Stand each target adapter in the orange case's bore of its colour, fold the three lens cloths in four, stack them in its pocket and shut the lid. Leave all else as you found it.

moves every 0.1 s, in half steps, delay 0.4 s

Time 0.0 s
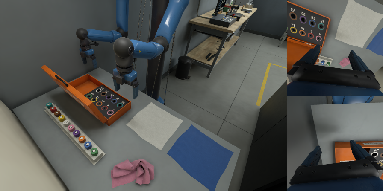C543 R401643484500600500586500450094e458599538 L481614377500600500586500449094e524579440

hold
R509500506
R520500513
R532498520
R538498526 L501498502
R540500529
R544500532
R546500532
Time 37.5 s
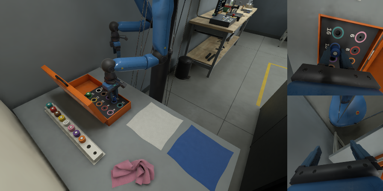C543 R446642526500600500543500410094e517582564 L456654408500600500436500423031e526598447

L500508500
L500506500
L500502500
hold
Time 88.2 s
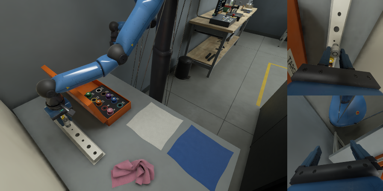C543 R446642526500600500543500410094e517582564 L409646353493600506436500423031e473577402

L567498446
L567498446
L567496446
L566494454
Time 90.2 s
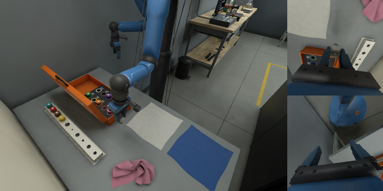C543 R446642526500600500543500410094e517582564 L476639365493600505436500423031e513598433

L466492581
L465492579
L461492577
L456494573
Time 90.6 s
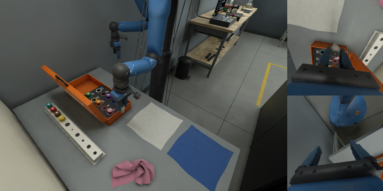C543 R446642526500600500543500410094e517582564 L471638381494600505436500423031e518599444

L447498566
L437502561
L433502559
L432502557
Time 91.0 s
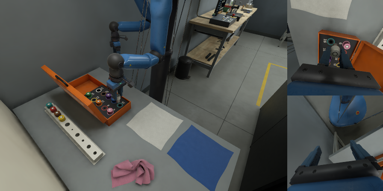C543 R446642526500600500543500410094e517582564 L463636398494600505436500423031e524598448

L433502559
L431502560
L433502559
L434504556
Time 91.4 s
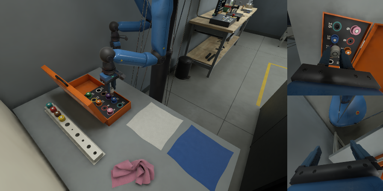C543 R446642526500600500543500410094e517582564 L450637412494600505436500423031e522599444

L438512551
L447522543
L463532528
L481538514
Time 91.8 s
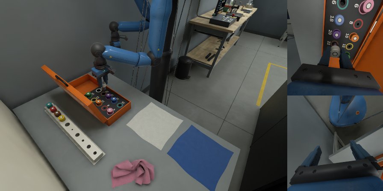C543 R446642526500600500543500410094e517582564 L436637425494600505436500423031e513599441

L492536505
L497530502
L500520500
L500512500
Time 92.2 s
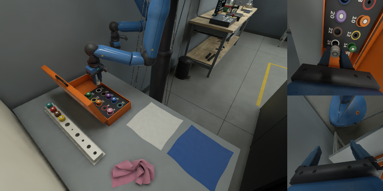C543 R446642526500600500543500410094e517582564 L426643433494600505436500423031e508598440

hold
L500500500
hold
hold
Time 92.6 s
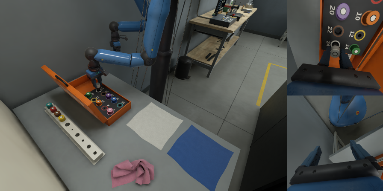C543 R446642526500600500543500410094e517582564 L426649433494600505436500423031e508598441

hold
L500500500
L500502500
L500504500
L500504500
L500502500
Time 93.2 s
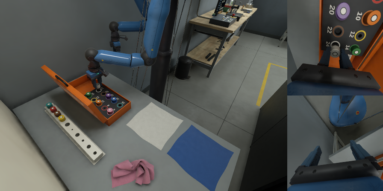C543 R446642526500600500543500410094e517582564 L426650433494600505436500423031e508598441

L500504500
L500506500
L500508500
L500508500
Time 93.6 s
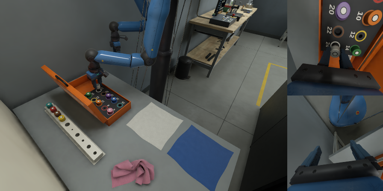C543 R446642526500600500543500410094e517582564 L426651433494600505436500423031e508598441

L501508502
L501510502
L500510500
L500508500
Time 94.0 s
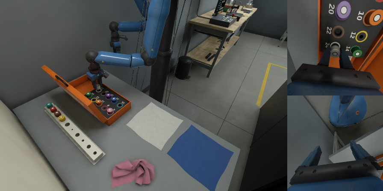C543 R446642526500600500543500410094e517582564 L426653433493600505436500423031e509598441

L500508500
L502510499
L502508499
L500504500
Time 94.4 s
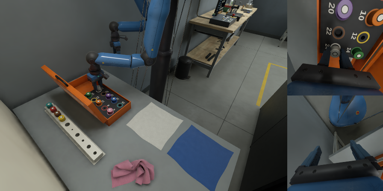C543 R446642526500600500543500410094e517582564 L426656433493600505436500423031e509598441

L500502500
hold
hold
L500500500500502500514
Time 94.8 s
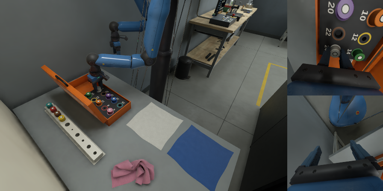C543 R446642526500600500543500410094e517582564 L426657433494600505436500423031e509598441

hold
hold
hold
hold
hold
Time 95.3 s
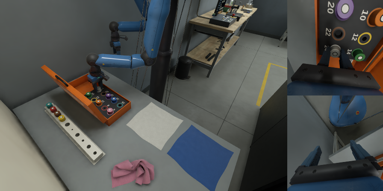C543 R446642526500600500543500410094e517582564 L426657433494600505436500423031e509598441

L500496500
L500486500
L500470500
L500450496499500503500
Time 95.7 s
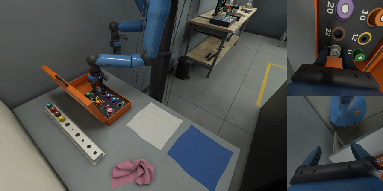C543 R446642526500600500543500410094e517582564 L426657433494600505436500423045e509598441

L499436487500500507500
L500428474499500513500
L499424465497500518500
L500424460496502519500
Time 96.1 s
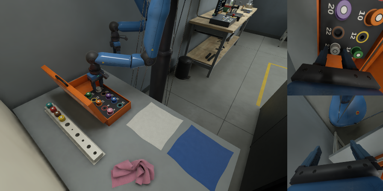C543 R446642526500600500543500410094e517582564 L426649432492600505436499423045e509599441

L498424456494502520500
L496424453495502522500
L496428448494502520500
L494436442491500515500
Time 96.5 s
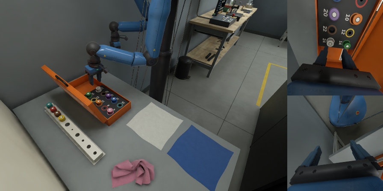C543 R446642526500600500543500410094e517582564 L426634426480598504436490424045e512599441

L490440435487500513500
L488442432487500513500
L487444430486500511500
L489444429486500511500
